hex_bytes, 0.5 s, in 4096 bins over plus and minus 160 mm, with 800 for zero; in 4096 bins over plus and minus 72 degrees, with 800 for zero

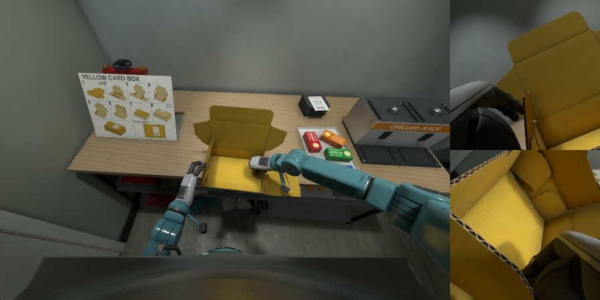R 143 652 364, 10 95 29, -93 -1 36, 0, tips 15 37 125, 21 50 125, 4 52 124. L -79 574 278, 37 70 61, 7 63 -77, 94, tips 15 8 124, 21 -101 126, 4 -101 125. Base. Head 0 54. Camera 1432, 0 81 58, 100 0 0

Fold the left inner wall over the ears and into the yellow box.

800800800800800800FF380080080080080080080080080083E6E38E77CF80789106C8008008008008007FC800800800800800800800800
